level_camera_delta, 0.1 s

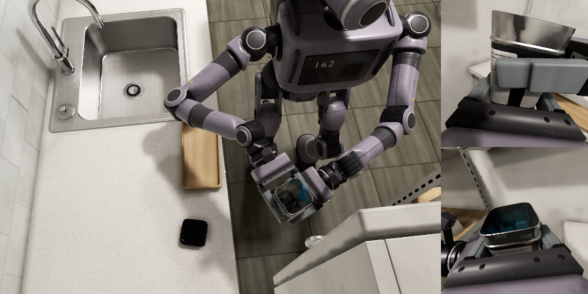R 163 845 240, 50 23 -84, -86 -1 -51, 78. L 148 899 249, -85 12 -51, -52 -6 85, 78. Camera 1063, -2 90 43, 100 2 0

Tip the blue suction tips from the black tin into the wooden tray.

R501500501500500499490 L499499501499501501516
